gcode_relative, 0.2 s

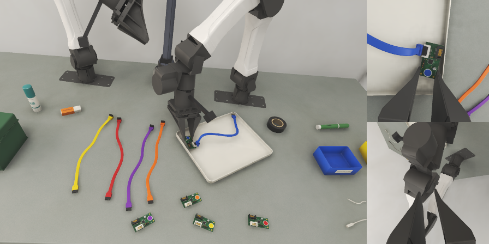R 232 -31 282, -2 84 -54, -71 -39 -59, 21. L 309 117 25, 22 6 -97, 45 -89 5, 24. Camera 793 104 570, -70 -1 -71, -10 99 9

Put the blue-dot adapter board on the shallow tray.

T2 G91 G1 X-0.5 Y-2.7 Z-4.8 A1.2 B0.1 C0.0 S18.9
